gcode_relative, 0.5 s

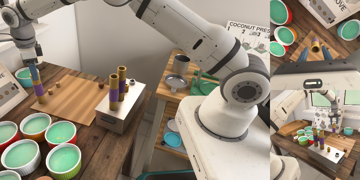R 703 -286 123, 0 0 -100, 38 -93 1, 48. Base. Camera 418 365 561, -15 -77 -62, -99 12 9

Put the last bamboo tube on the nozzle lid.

G91 G1 X0.7 Y0.1 Z-28.2
